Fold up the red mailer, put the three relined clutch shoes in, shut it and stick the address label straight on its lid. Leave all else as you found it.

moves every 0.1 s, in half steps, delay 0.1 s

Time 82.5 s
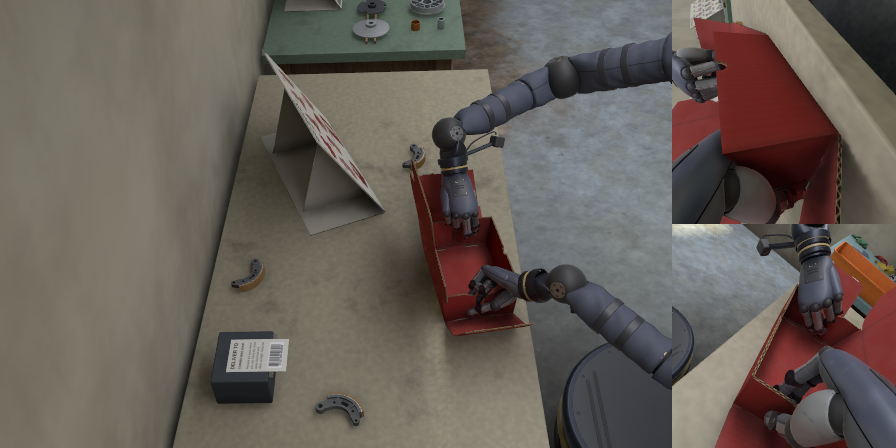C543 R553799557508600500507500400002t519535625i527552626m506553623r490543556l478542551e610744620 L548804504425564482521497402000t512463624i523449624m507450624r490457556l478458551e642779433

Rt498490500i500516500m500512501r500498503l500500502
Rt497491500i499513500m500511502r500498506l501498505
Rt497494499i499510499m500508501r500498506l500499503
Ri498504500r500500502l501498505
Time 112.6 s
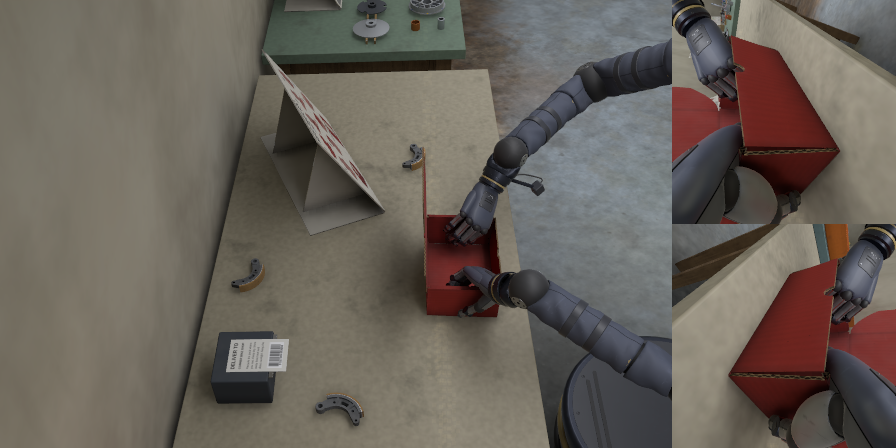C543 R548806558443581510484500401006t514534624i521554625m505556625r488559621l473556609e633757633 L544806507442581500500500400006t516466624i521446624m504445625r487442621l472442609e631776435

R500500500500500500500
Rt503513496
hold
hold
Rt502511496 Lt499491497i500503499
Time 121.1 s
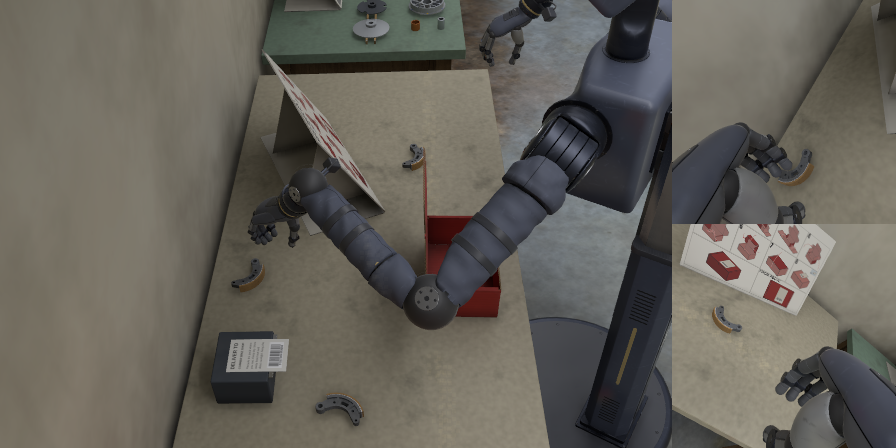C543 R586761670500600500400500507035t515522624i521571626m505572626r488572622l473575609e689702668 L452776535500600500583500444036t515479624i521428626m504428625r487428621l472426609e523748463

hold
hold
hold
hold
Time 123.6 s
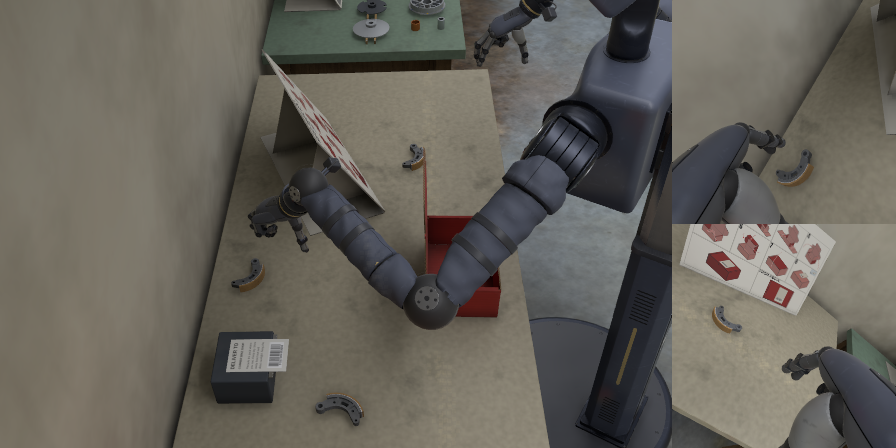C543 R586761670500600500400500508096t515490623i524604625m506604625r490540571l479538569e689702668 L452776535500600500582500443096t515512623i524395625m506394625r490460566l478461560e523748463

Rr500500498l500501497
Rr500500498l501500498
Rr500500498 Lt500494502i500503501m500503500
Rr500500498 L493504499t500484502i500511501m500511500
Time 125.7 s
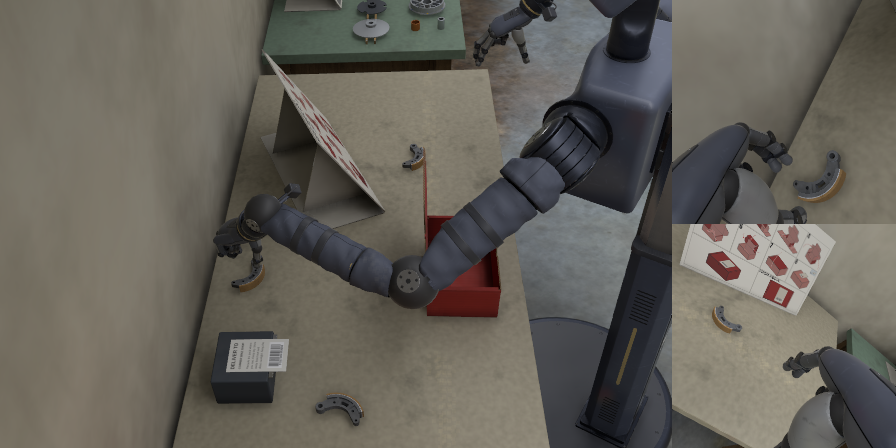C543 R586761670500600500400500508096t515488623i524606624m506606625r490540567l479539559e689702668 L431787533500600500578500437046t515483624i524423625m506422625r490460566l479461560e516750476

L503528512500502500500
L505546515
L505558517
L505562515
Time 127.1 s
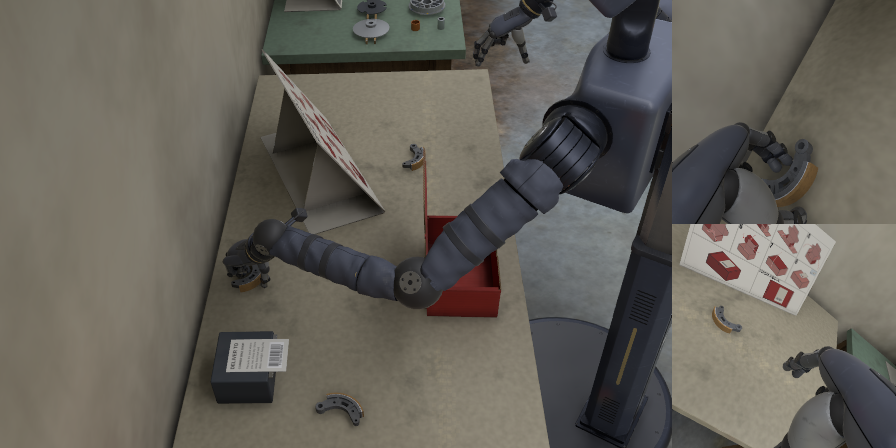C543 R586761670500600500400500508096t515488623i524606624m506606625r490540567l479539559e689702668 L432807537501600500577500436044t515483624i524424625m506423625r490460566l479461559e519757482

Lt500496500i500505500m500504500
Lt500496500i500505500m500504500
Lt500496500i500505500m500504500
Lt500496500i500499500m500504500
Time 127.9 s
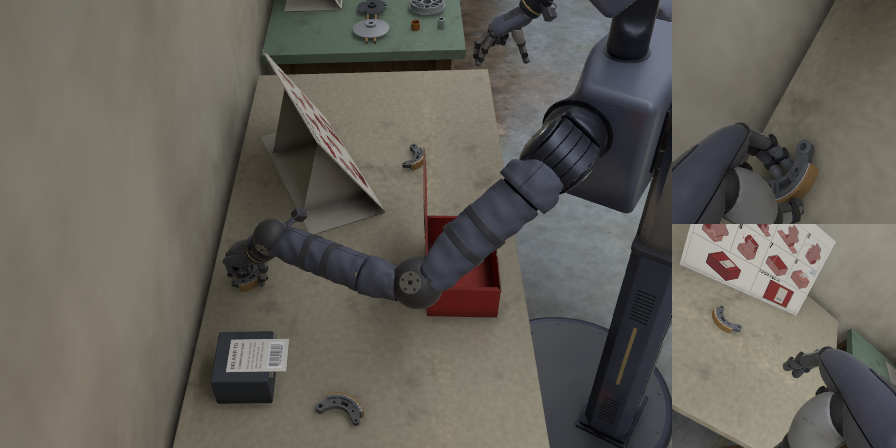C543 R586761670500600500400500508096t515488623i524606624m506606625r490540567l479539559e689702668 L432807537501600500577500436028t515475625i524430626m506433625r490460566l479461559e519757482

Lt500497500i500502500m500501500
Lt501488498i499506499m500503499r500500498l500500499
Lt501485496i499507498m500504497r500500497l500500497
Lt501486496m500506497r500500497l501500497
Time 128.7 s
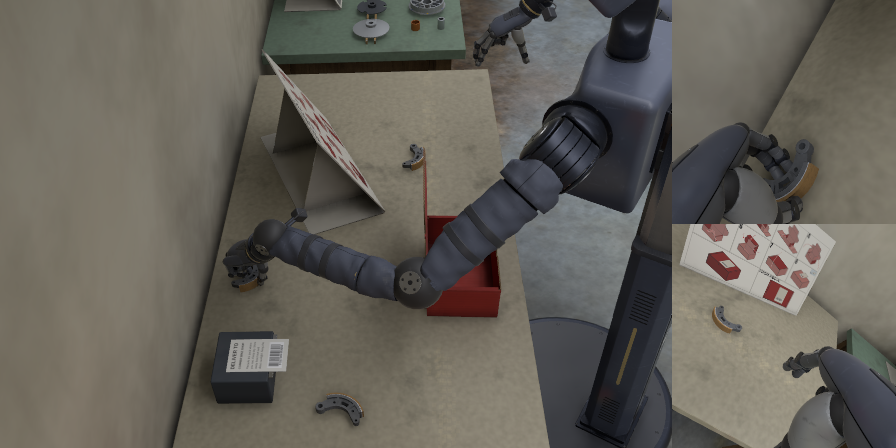C543 R586761670500600500400500508096t515488623i524606624m506606625r490540567l479539559e689702668 L432807537501600500577500436023t515473624i523433625m506435625r490460561l479460555e519757482

Lr500499497l500500498
hold
hold
L500496500i500508498r500499498l500499499
L500488500
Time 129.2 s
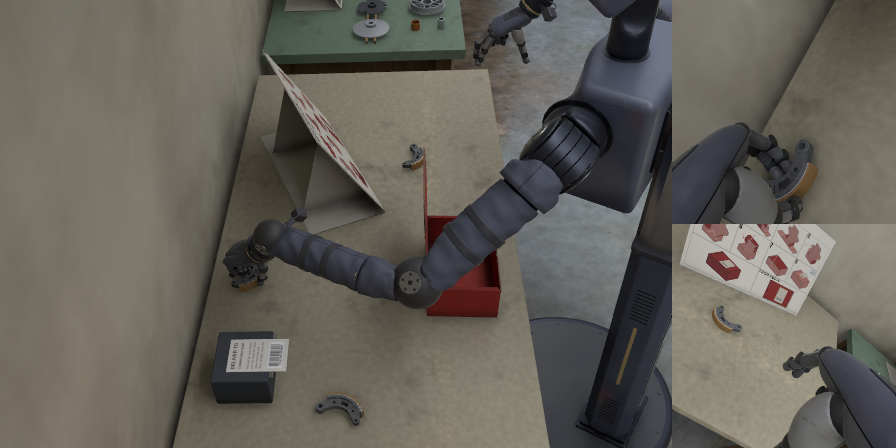C543 R586761670500600500400500508096t515488623i524606624m506606625r490540567l479539559e689702668 L432807537501600500577500436023t515472624i523433625m506435625r490459558l479460553e519757482

L500474500
L500454500r499499499l500499499
L500434500
L499416498t501480494i499509498m500511496r500499499
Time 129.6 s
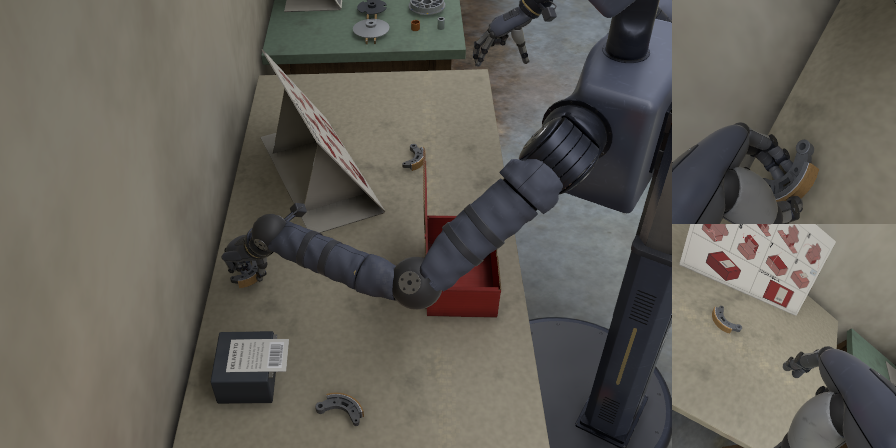C543 R586761670500600500400500508096t515488623i524606624m506606625r490540567l479539559e689702668 L432802537501600500577500436023t515473624i523433625m506435625r490458557l478459552e518755481

L500414500t501477492i499510497m500512495
L500430500t502475491i499512497m499513494
L502456499
L502478499i499511497m499514494
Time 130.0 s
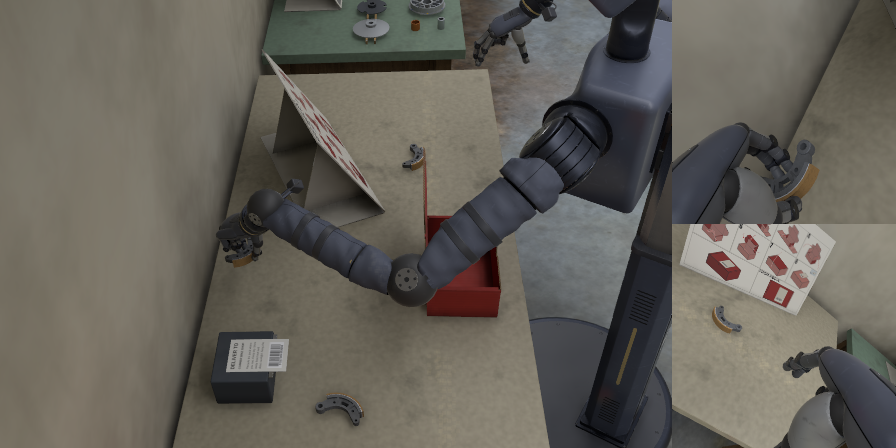C543 R586761670500600500400500508096t515488623i524606624m506606625r490540567l479539559e689702668 L432786537500600500577500437023t515472624i523434625m507435625r490457556l478458551e515750478

L500494500
hold
hold
L511494500
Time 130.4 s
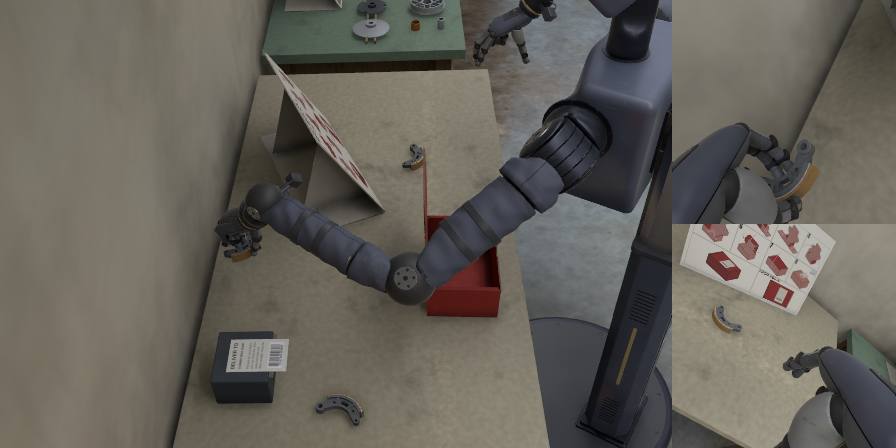C543 R586761670500600500400500508096t515488623i524606624m506606625r490540567l479539559e689702668 L432784537501600500577500436023t515472624i524433625m507435625r490457556l478458551e515749478

L525488498500498500500
L543482494498494501500
L557476495500492500500
L563472494500490500500
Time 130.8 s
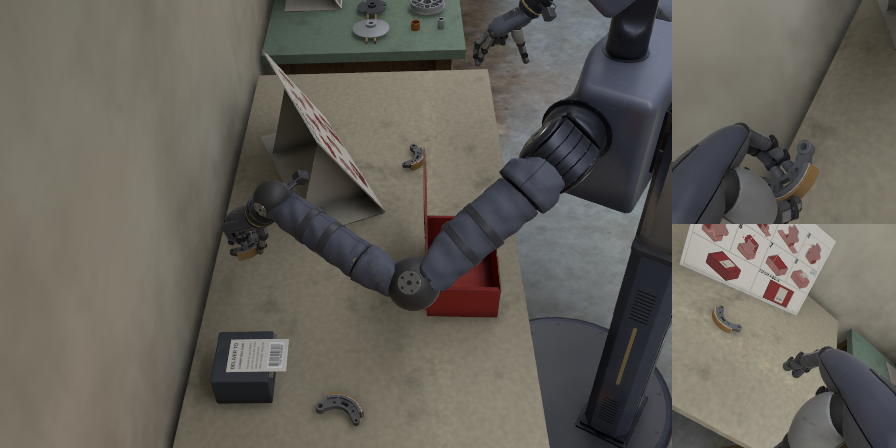C543 R586761670500600500400500508096t515488623i524606624m506606625r490540567l479539559e689702668 L437782536500600500578500438022t515472624i524433625m507435625r490457556l478458551e517750474

L563474494500492500500
L548480494500494500500
L531486497500496500500
L515492500
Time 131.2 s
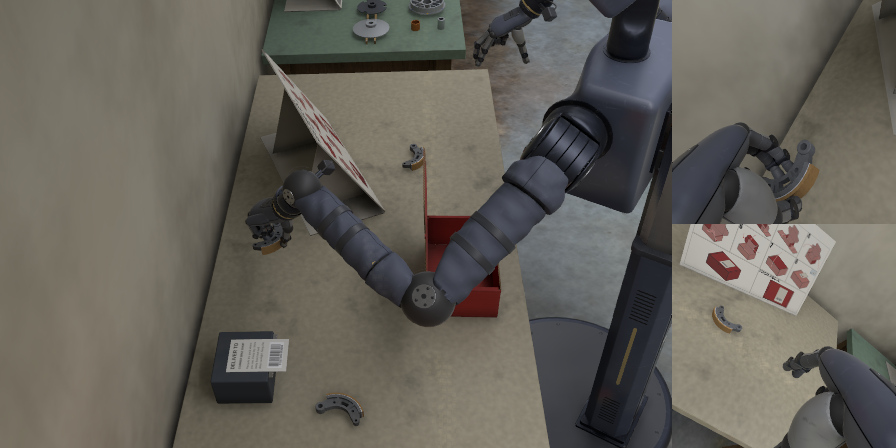C543 R586761670500600500400500508096t515488623i524606624m506606625r490540567l479539559e689702668 L449777535500600500582500443022t515472624i524433625m507435625r490457556l478458551e522749465

hold
hold
B499500501
B492500509
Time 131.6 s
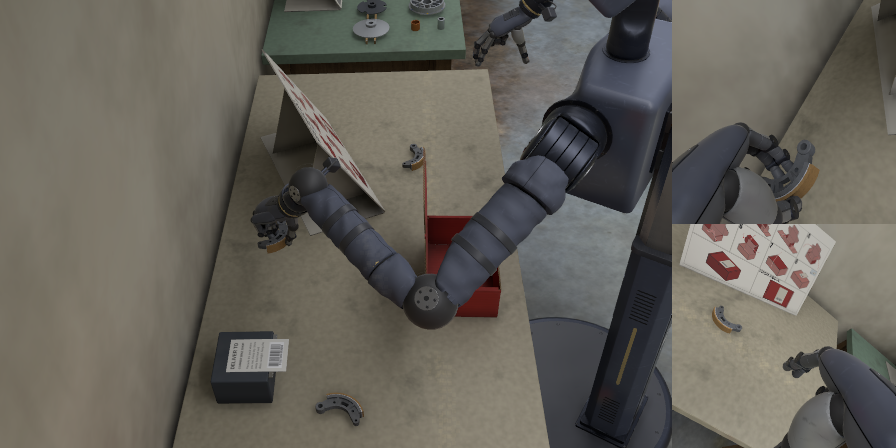C543 R586761670500600500400500508096t515488623i524606624m506606625r490540567l479539559e689702668 L451776535500600500582500443022t515472624i524433625m507435625r490457556l478458551e523749464

B479500523
L504496494 B464499540
R505494491 L508494488 B452498553
B444497562
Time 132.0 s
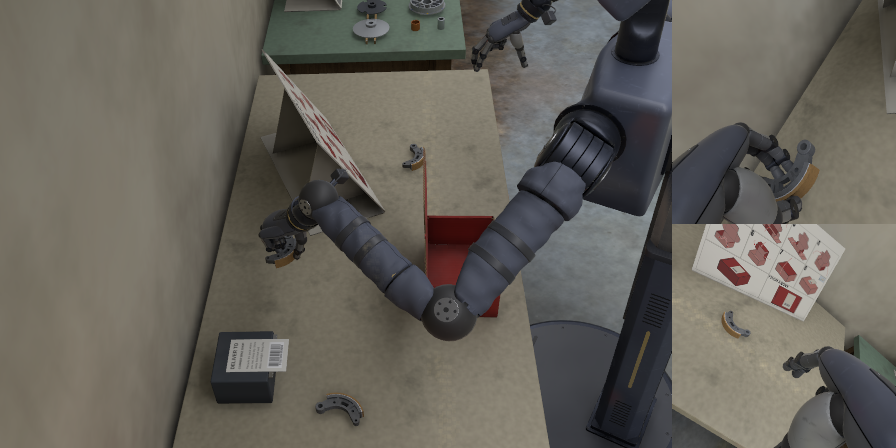C543 R584761664500600499400500501096t515488623i524606624m506606625r490540567l479539559e688702667 L458776521500600499586499448022t515472624i524433625m507435625r490457556l478458551e534749453

L505496496 B441497565
L503496501500498500500t504475491 B443497563
B449497556
B459498545
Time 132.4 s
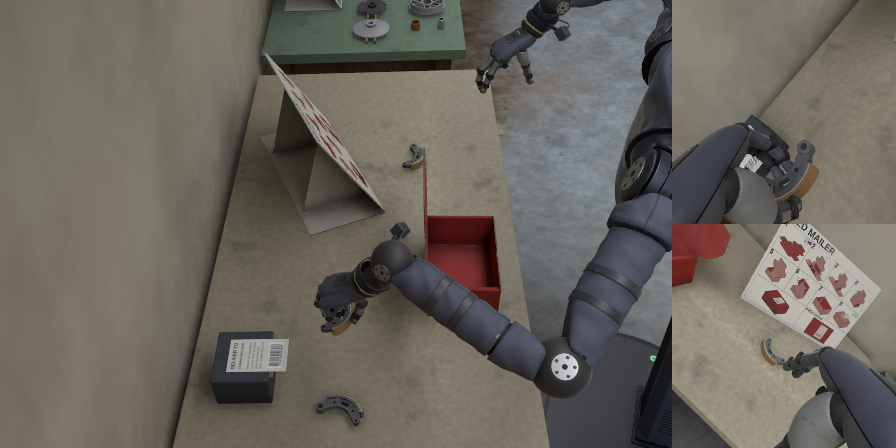C543 R584760640500600500402500483096t515488623i524606624m506606625r490540567l479539559e685703665 L488776476500600500594500466022t515472624i524433625m507435625r490457556l478458551e575749425

L495500504 B471499530
B486499513
R496504506 L493502510
hold
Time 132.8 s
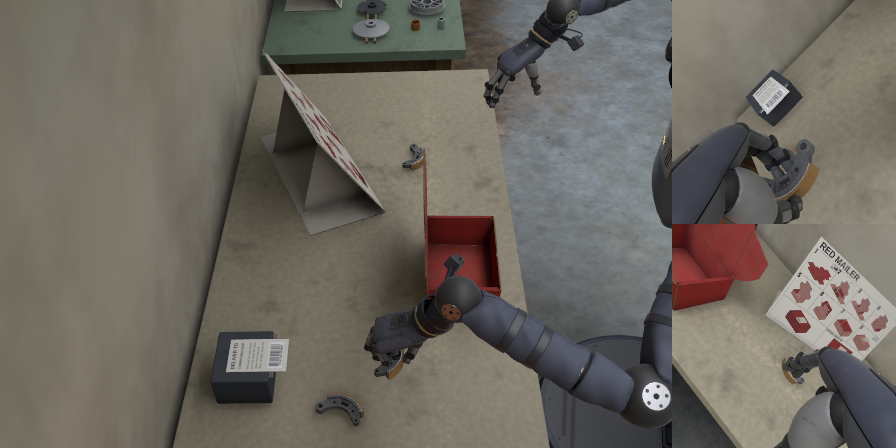C543 R587760629500600500404500473096t515488623i524606624m506606625r490540567l479539559e684703663 L507775456500600500597500476022t516472624i524433625m507435625r490457556l478458551e598749414

hold
hold
hold
hold
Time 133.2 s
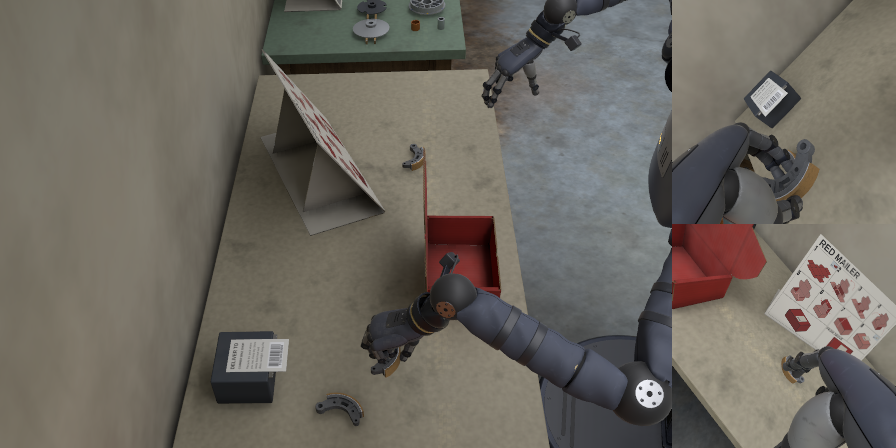C543 R586761630500600500404500473096t515488623i524606624m506606625r490540567l479539559e684702663 L506776457500600500597500476022t516472624i524433625m507435625r490457556l478458551e597749414

L498500501500502500500
hold
hold
L509486490501506502500 B500500500
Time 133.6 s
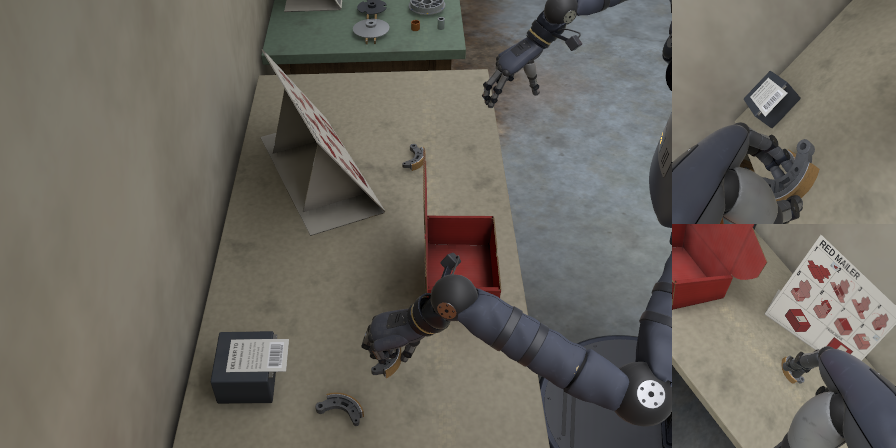C543 R586761630500600500404500473096t515488623i524606624m506606625r490540567l479539559e684702663 L506776457500600500597500475022t516472624i524433625m507435625r490457556l478458551e597749414

L516472478503516501500
L528452459503528503500
L539436446506536504500
L545426439507542506500
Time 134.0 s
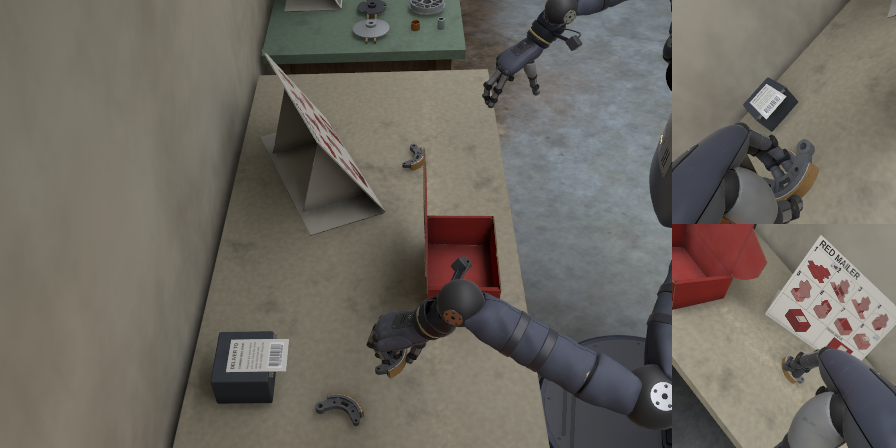C543 R586761630500600500404500473096t515488623i524606624m506606625r490540567l479539559e684702663 L509771452499600501593501464022t516472624i524433625m507435625r490457556l478458551e601744409

L549426443507546506500e540458463
L553442472506542504500
L557466505505536502500
L563494544505530502500
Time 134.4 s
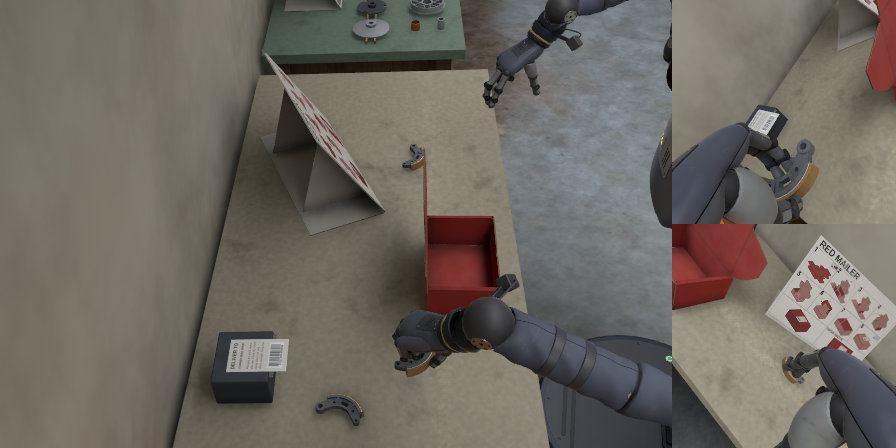C543 R586761629500600500404500473096t515488623i524606624m506606625r490540567l479539559e684703663 L519756442496600506578507437022t516472624i524433625m507435625r490457556l478458551e610736401

L567514573503526501500
L569524588503524501500t502475491
L568526590503524501500
L566528591505522502500
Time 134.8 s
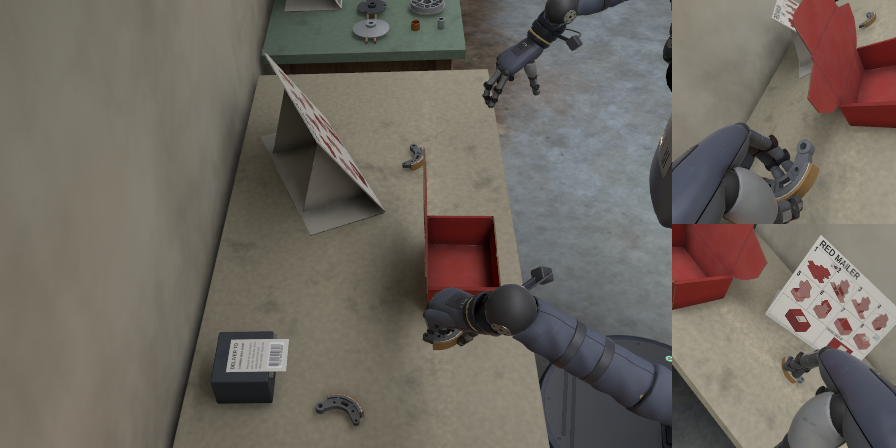C543 R586761630500600500404500473096t515488623i524606624m506606625r490540567l479539559e684703663 L533758456496599510563510423022t516472624i524433625m507435625r490457556l478458551e615742402

L567528593505522502500
L567526593503522503500
L568526590503524501500
L566526591504524500500
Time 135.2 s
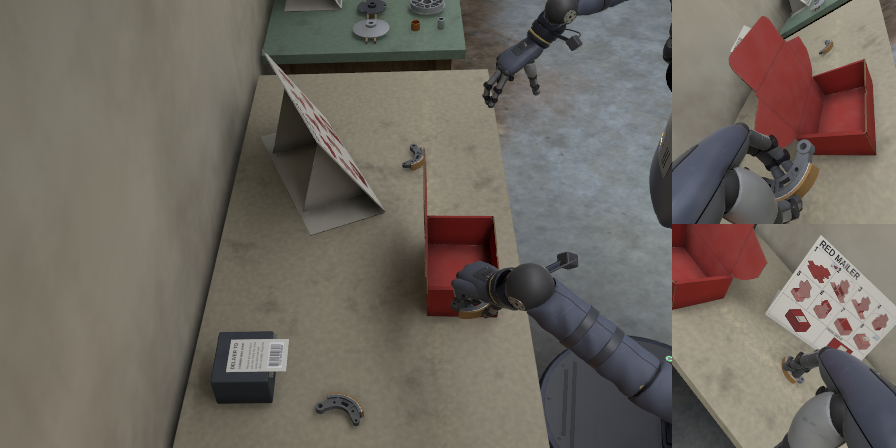C543 R586761630500600500404500473096t515488623i524606624m506606625r490540567l479539559e684703663 L547764476496599512549513414022t515472624i524433625m507435625r490457556l478458551e618748404

L566526591505522502500
L566526591503522503500
L566526591503522503500e485542535
L564524592505522502500e485550546
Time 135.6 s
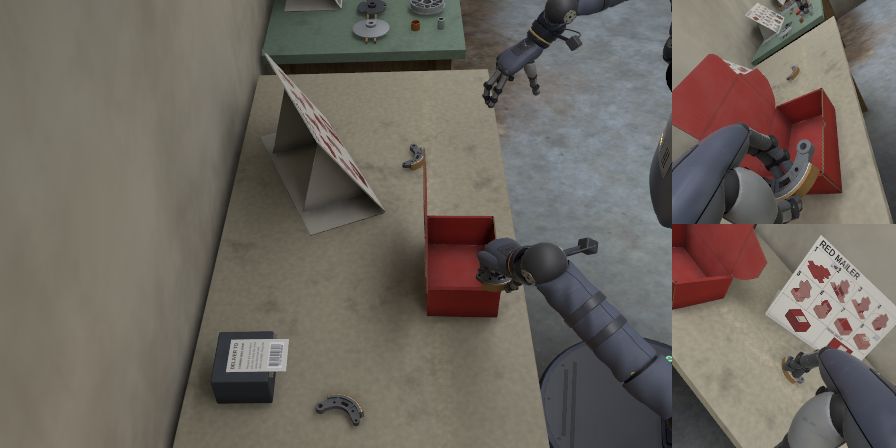C543 R586761630500600500404500473096t515488623i524606624m506606625r490540567l479539559e684703663 L562770496497599515534515407022t515472624i524433625m507435625r490457556l478458551e616753408

L559522590505522502500e481552552
L535516585503522503500e466548561
L504510579503518501500
L462500572503516501500
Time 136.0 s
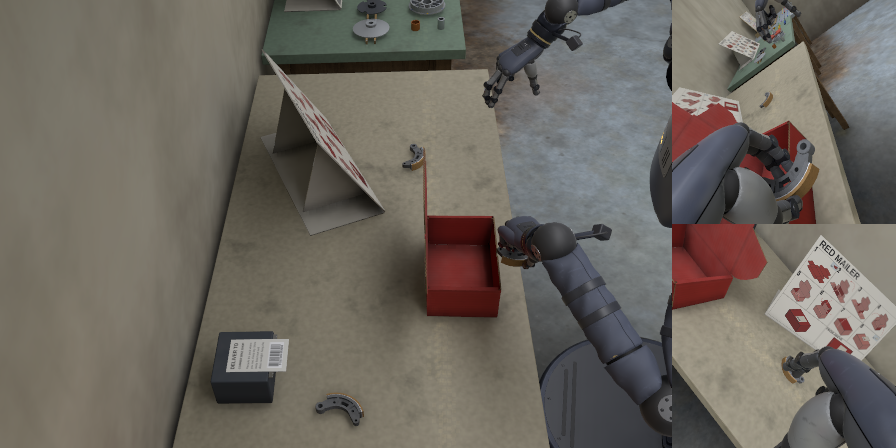C543 R586761630500600500404500473096t515488623i524606624m506606625r490540567l479539559e684702663 L573775515498598518518518403022t515472624i524433625m507435625r490457556l478458551e611764419

L430494564503514501500
L409488557503512501500
L406490554503512501500
L421506550503510501500
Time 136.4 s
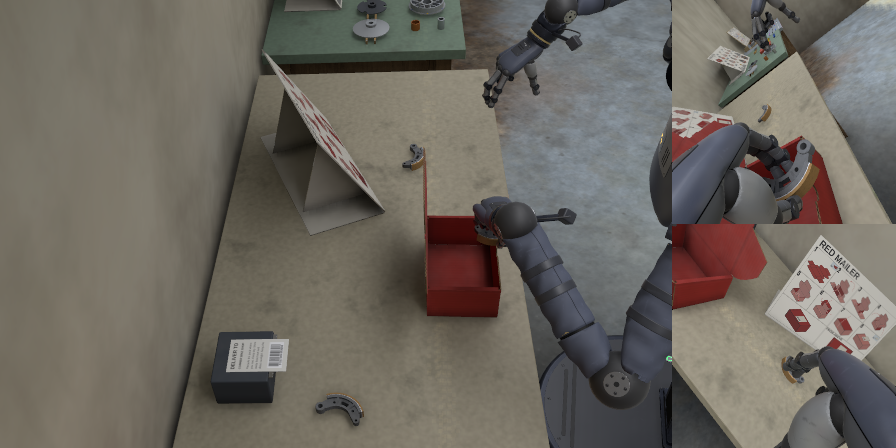C543 R586761630500600500404500473096t515488623i524606624m506606625r490540567l479539559e684702663 L560775529499598520507520402022t515472624i524433625m507435625r490457556l478458551e595768436

L442524543503506501500
L467550530
L486570522501502502500
L499580518501500502500e529530516
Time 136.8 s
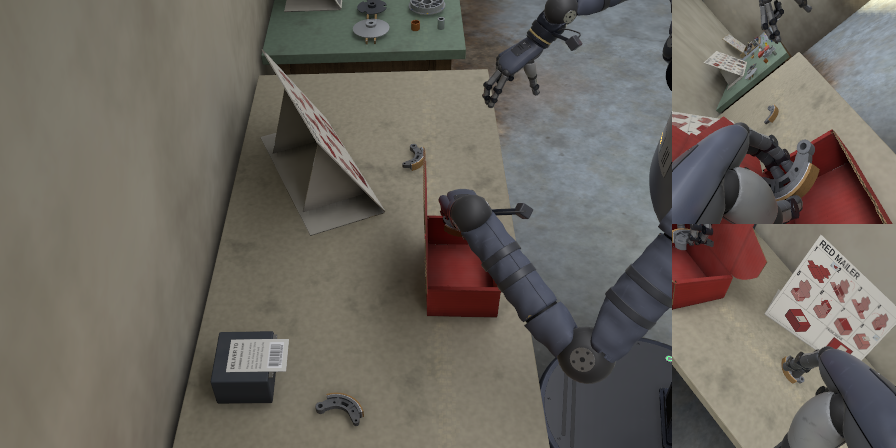C543 R586761630500600500404500473096t515488623i524606624m506606625r490540567l479539559e684702663 L547780539500598521502521402022t515472624i524433625m507435625r490457556l478458551e588768447

L503580516
L502572514
L501560513
L502544510
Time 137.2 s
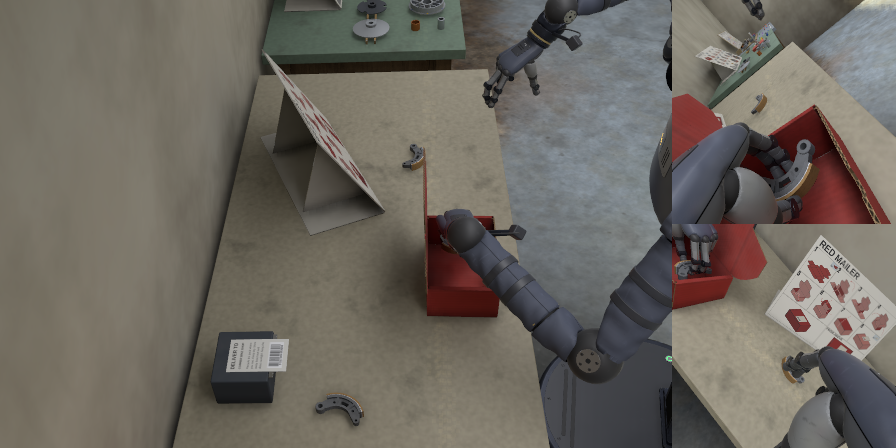C543 R586761630500600500404500473096t515488623i524606624m506606625r490540567l479539559e684703663 L547797543500598521502521402022t515472624i524433625m507435625r490457556l478458551e593773450

L502532505
L502518504
L501512502
hold
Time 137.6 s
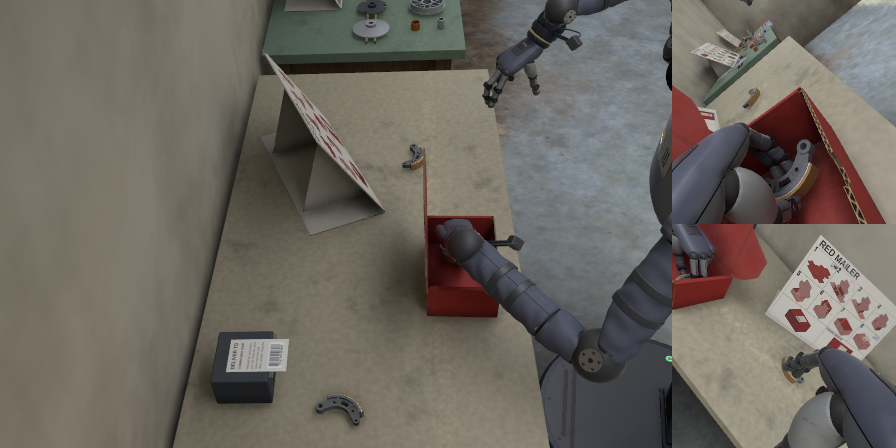C543 R586761630500600500404500473096t515488623i524606624m506606625r490540567l479539559e684703663 L547805544500598521502521402022t515472624i524433625m507435625r490457556l478458551e595775452

hold
L500498500
hold
Lt501481495i499509498m499511496
Lt500494499i500503500m500504499
Lt500501500i500499500m500499500
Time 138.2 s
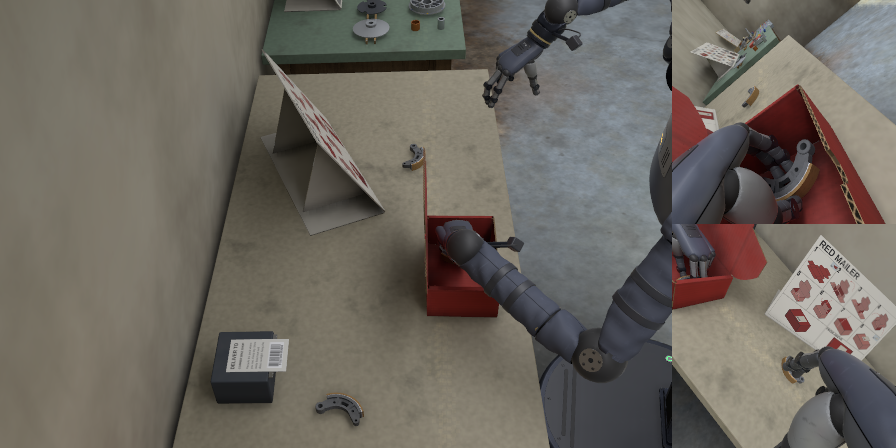C543 R586761630500600500404500473096t515488623i524606624m506606625r490540567l479539559e684703663 L547806544500598521502521402023t515472624i524433625m507435625r490457556l478458551e595775452

Lt500501500i500498500m500498500
Lt500502500i500496500m500497500
Lt500502500m500497500
Li500499500
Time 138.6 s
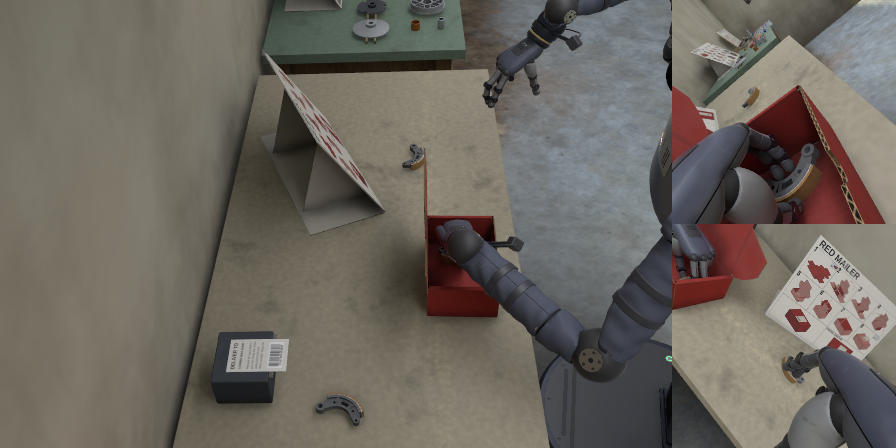C543 R586761630500600500404500473096t515488623i524606624m506606625r490540567l479539559e684703663 L547806544500598521502521402028t515475624i524431625m507433625r490457556l478458551e595775452

Lt500502500m500498500r500501502l500501502
Lm500498500r500501504l500501503
Lr500503505l501503504
Li500499500m499499500r500501506l501501505
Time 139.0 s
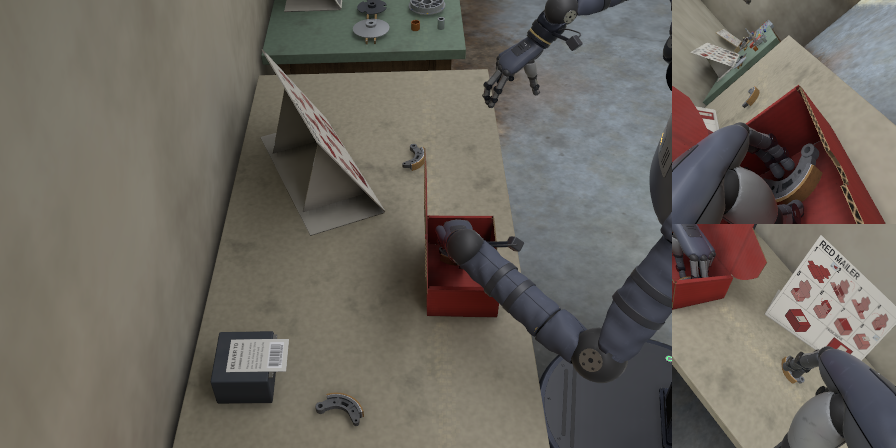C543 R586761630500600500404500473096t515488623i524606624m506606625r490540567l479539559e684703663 L547806544500598521502521402032t515477624i524430625m507430625r490458558l478459553e595775452

L499494498
L500484496r500499503l500500503
L499464492r500500502
L500444489r500500502l500500502
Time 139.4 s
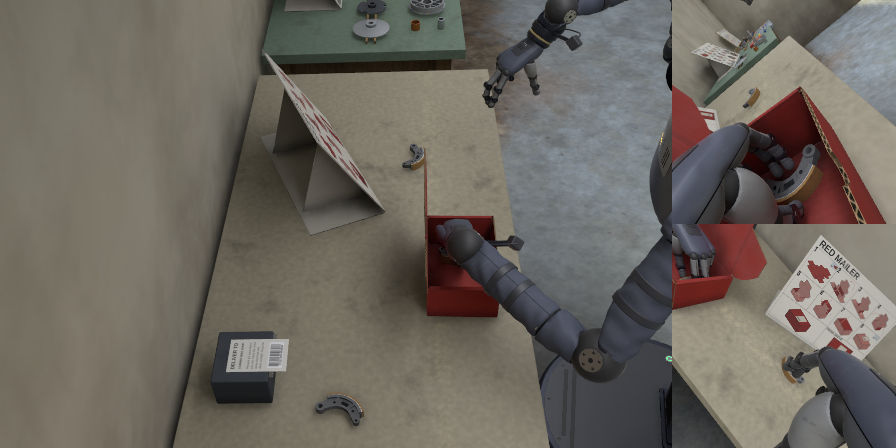C543 R586761630500600500404500473096t515488623i524606624m506606625r490540567l479539559e684703663 L547804544500598521502521402033t515477624i524429625m506429625r490459564l479461558e595775451

L499420483
L504410479
L517420473499494498500
L532440468499486498500
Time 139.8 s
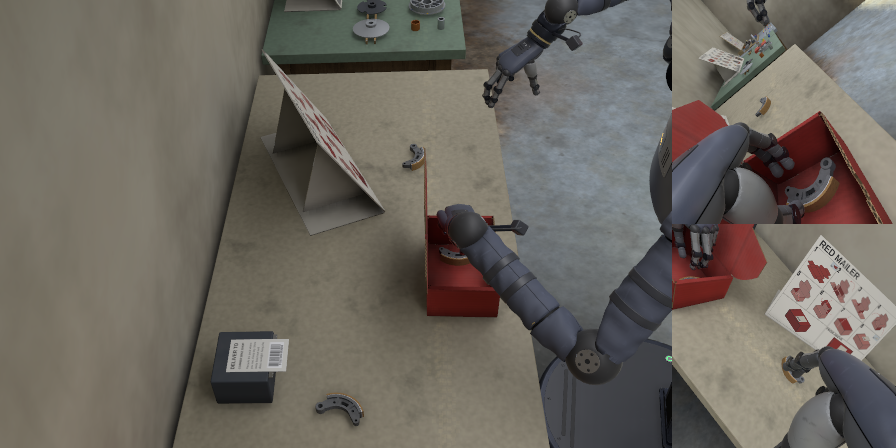C543 R586761630500600500404500473096t515488623i524606624m506606625r490540567l479539559e684703663 L547789541499598521502521402033t515477624i524429625m506429625r490459566l478461560e591771448

L543464455499478498500
L545482439500474496500e554502439
L531482421500474496500
L512472407498474496500
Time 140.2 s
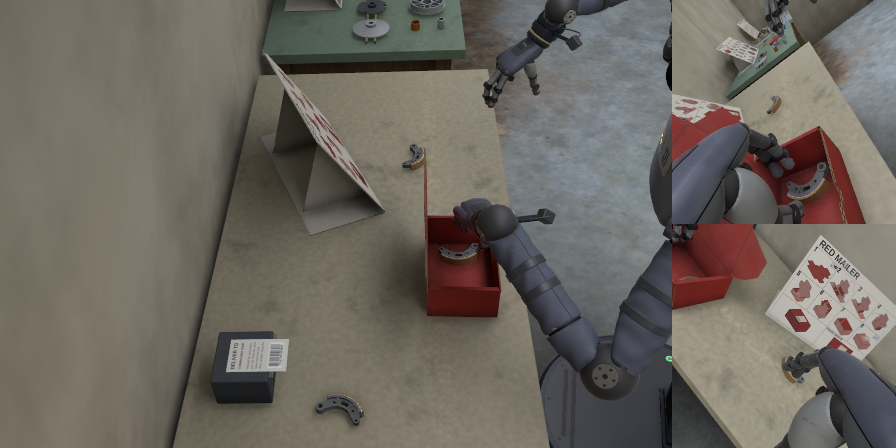C543 R586761630500600500404500473096t515488623i524606624m506606625r490540567l479539559e684702663 L555780531498598520516520403033t515477624i524429625m506429625r490459566l478461560e597770437

L496464397498476496500
L490460393498478496500
L487458392499478498500e548450424
L488458394499476498500e552452434
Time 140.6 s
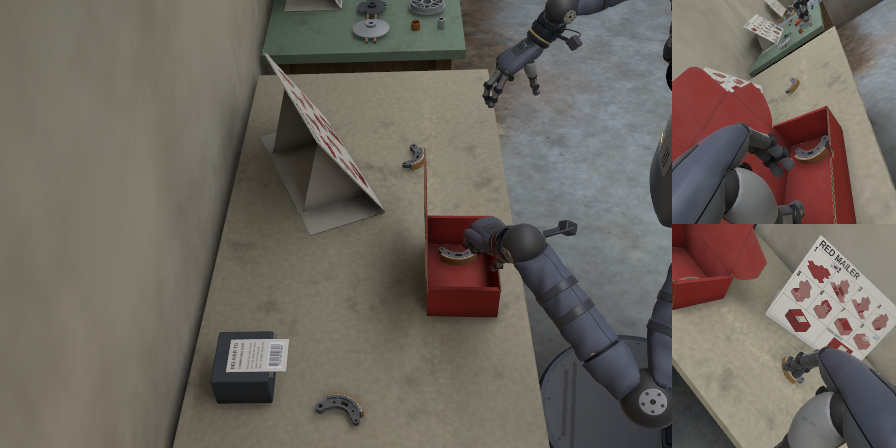C543 R586761630500600500404500473096t515488623i524606624m506606625r490540567l479539559e684702663 L556772509496598519534520408033t515477624i524429625m506429625r490459566l478461560e607762419

L487460396498476496500e551454443
L482464401498474496500e549464457
L472478416498468496500
L459496433498462495500
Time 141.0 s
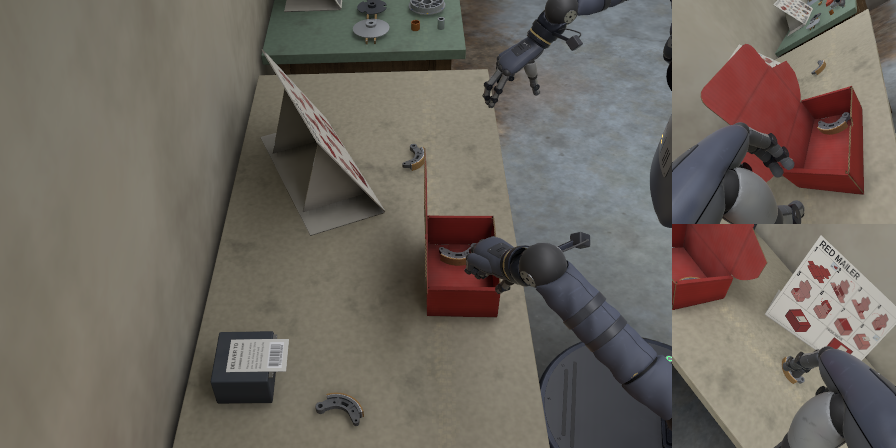C543 R586761630500600500404500473096t515488623i524606624m506606625r490540567l479539559e684702663 L553763487494598518550519416033t515477624i524429625m506429625r490459566l478461560e618752407

L444512452497452493500
L435522467497446493500
L433528473498442495500
L433530473498438495500e474524525
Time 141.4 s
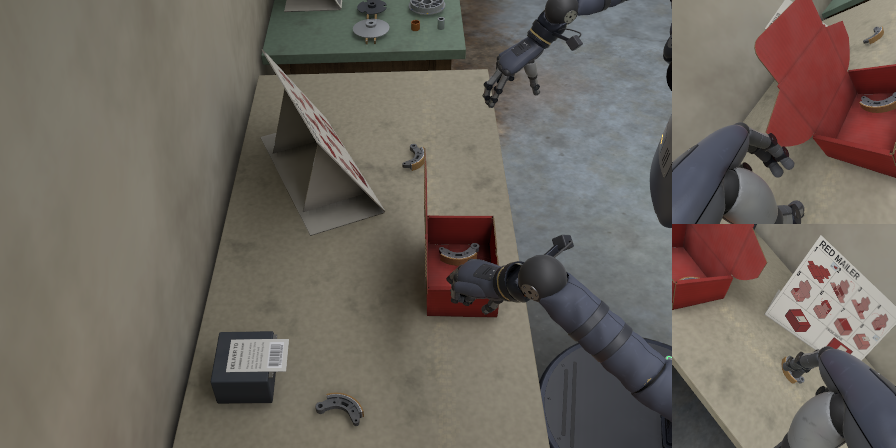C543 R586761630500600500404500473096t515488623i524606624m506606625r490540567l479539559e684703663 L542765476493599515576515437033t515477624i524429625m506429625r490459566l478461560e620752406

L434530474498436495500e465530535
L433528477498434495500e457532541
L432528475497434493500e449532549
L432528475497434493500
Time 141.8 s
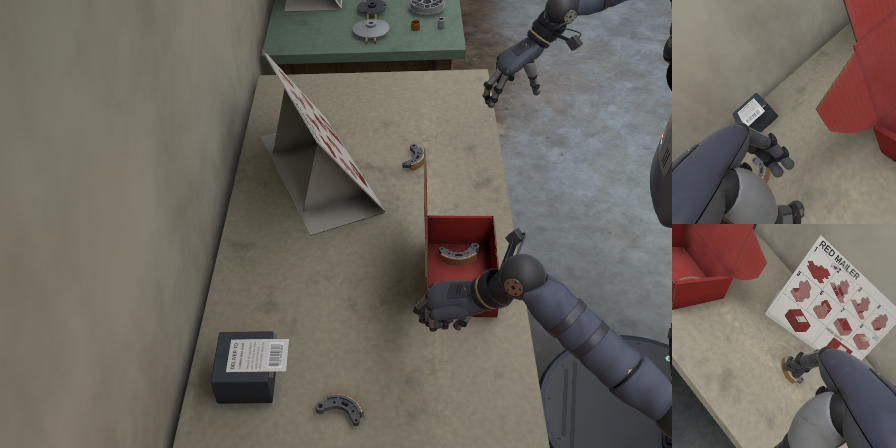C543 R586761630500600500404500473096t515488623i524606624m506606625r490540567l479539559e684702663 L528771470492599510597510478033t515477624i524429625m506429625r490459566l478461560e613757412

L430528476497432493500
L431530478497432493500
L433528477497434493500
L433528477496436495500
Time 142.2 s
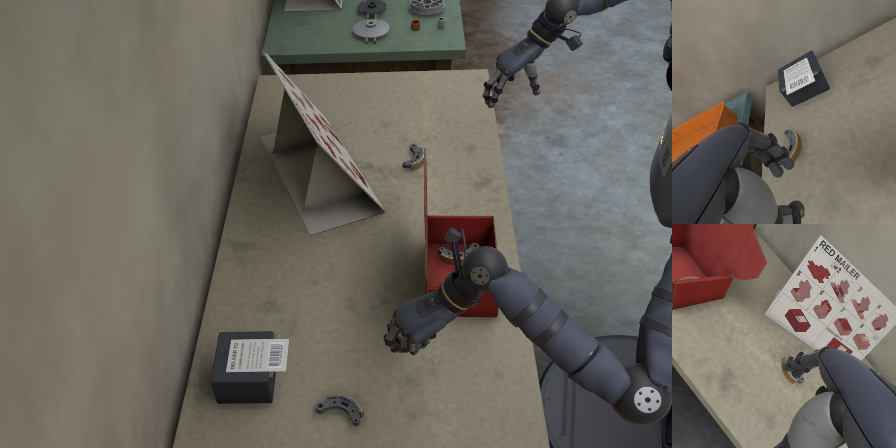C543 R586761630500600500404500473096t515488623i524606624m506606625r490540567l479539559e684702663 L513777464494600506596504527033t515477624i524429625m506429625r490459566l478461560e600763425

L431528478496438495500
L431528478497440493500
L436526478497446493500
L441524480498452495500
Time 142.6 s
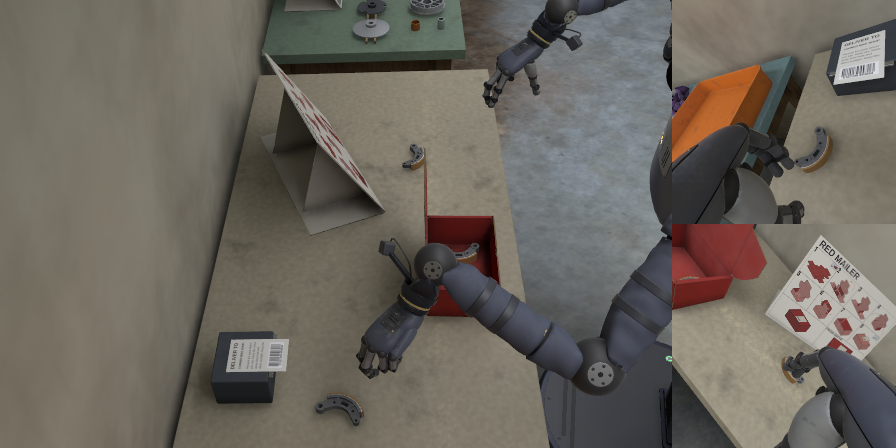C543 R586761630500600500404500473096t515488623i524606624m506606625r490540567l479539559e684702663 L499783458497600502574501568033t515477624i524429625m506429625r490459566l478461560e587763440

L457520486498464496500
L472512491497478499500
L486506498498490501500
hold
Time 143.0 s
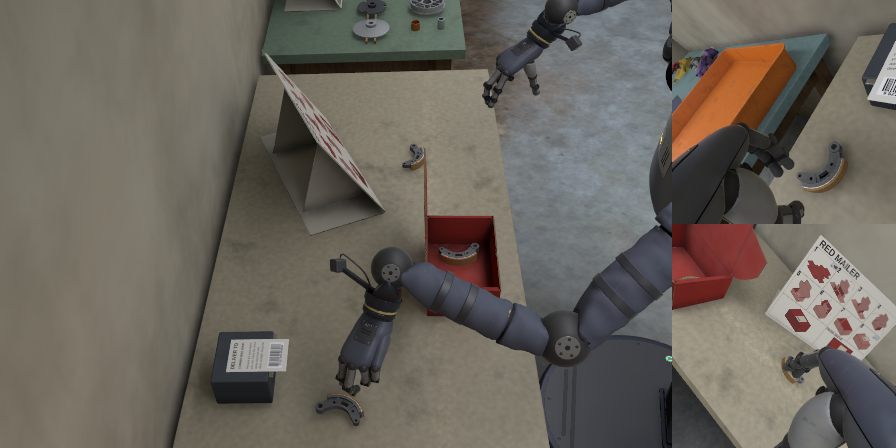C543 R586761630500600500404500473096t515488623i524606624m506606625r490540567l479539559e684702663 L489787454500600501552499585033t515477624i524429625m506429625r490459566l478461560e577759450

L500500500
hold
L500502500t500504500i500496500m500496500
L492514501t500506500i500494500m500494500
L481530502
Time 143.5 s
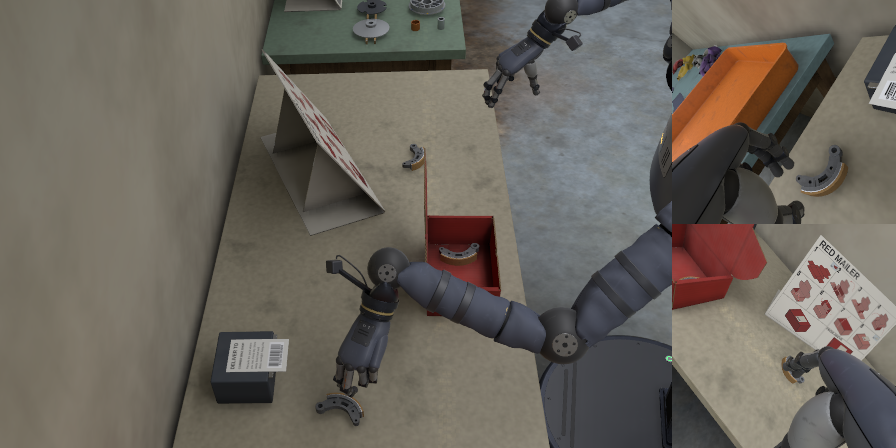C543 R586761630500600500404500473096t515488623i524606624m506606625r490540567l479539559e684702663 L489787454499600500551500586035t515478624i524428625m506428625r490459566l478461560e577759451

L472546501
L471558499
L480560500
L492558501
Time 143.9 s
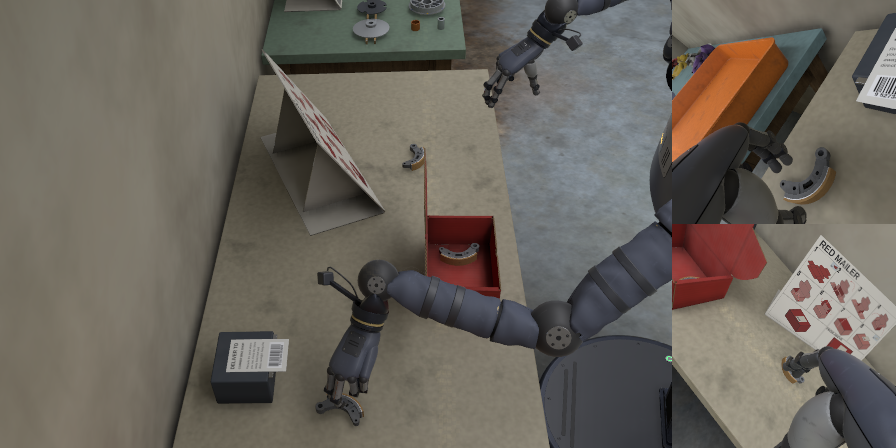C543 R586761630500600500404500473096t515488623i524606624m506606625r490540567l479539559e684702663 L484796454500600500551500586045t515483624i524423625m506423625r490459566l478461560e575758455

L498546501
L502532499
L502516499
hold
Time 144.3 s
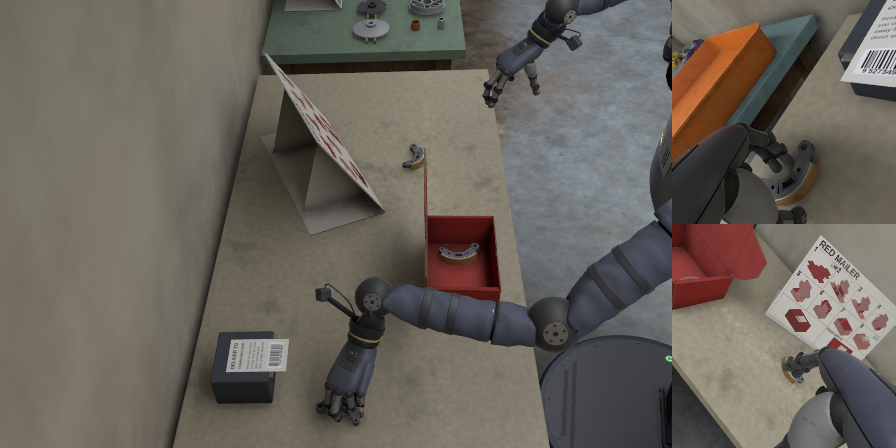C543 R586761630500600500404500473096t515488623i524606624m506606625r490540567l479539559e684702663 L483806454500600500551500586045t515483624i524423625m506423625r490459566l478461560e575759457

hold
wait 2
Lt500495500i500504500m500504500
Lt500494500i500505500m500505500
Li500505500m500505500
